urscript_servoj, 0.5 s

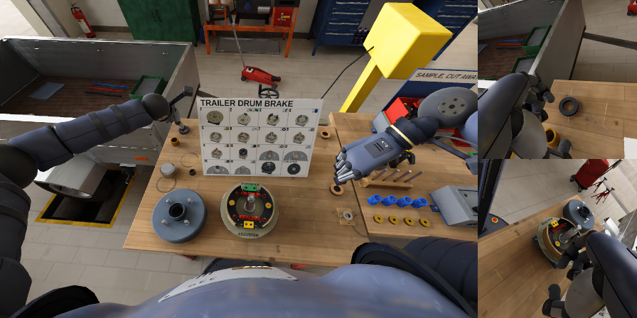R joints 109 98 -110 128 122 -78 -73, 291 -311 1091, 0 0 -100, -18 98 0, 13, tips 18 27 106, 17 66 107, 6 43 74, -10 41 66, -21 39 59. L joints 74 36 -88 88 38 -63 94, 664 152 994, 13 -23 -96, -92 -40 -3, 37, tips 15 -11 113, 15 -83 114, 6 -43 74, -10 -40 66, -22 -39 60. Torso joints 800. Base. Head -7 56. Camera 121 -9 1499, 55 -7 -83, -13 -99 0
servoj([1.8952, 1.7039, -1.9216, 2.2415, 2.1305, -1.3544, -1.2714]) # right
rq_move(221) # right
set_thumb([0.018, 0.027, 0.106]) # right
set_index([0.017, 0.066, 0.107]) # right
set_middle([0.006, 0.043, 0.074]) # right
set_ring([-0.010, 0.041, 0.066]) # right
set_little([-0.021, 0.039, 0.059]) # right
servoj([1.2848, 0.6283, -1.5382, 1.5430, 0.6648, -1.0996, 1.6411]) # left
rq_move(157) # left
set_thumb([0.015, -0.011, 0.113]) # left
set_index([0.015, -0.083, 0.114]) # left
set_middle([0.006, -0.043, 0.074]) # left
set_ring([-0.010, -0.040, 0.066]) # left
set_little([-0.022, -0.039, 0.060]) # left
set_torso([0.800])
set_base([0.000, 0.000, 0.0000])
set_head([-0.1261, 0.9784])

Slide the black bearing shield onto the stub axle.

servoj([1.8964, 1.7047, -1.9200, 2.2419, 2.1320, -1.3567, -1.2702]) # right
set_thumb([0.017, 0.027, 0.106]) # right
servoj([1.1900, 0.4357, -1.5382, 1.0285, 0.6721, -0.8351, 1.6240]) # left
rq_move(156) # left
set_little([-0.021, -0.039, 0.060]) # left
set_base([0.000, 0.000, -0.0003])
set_head([-0.1246, 0.9784])
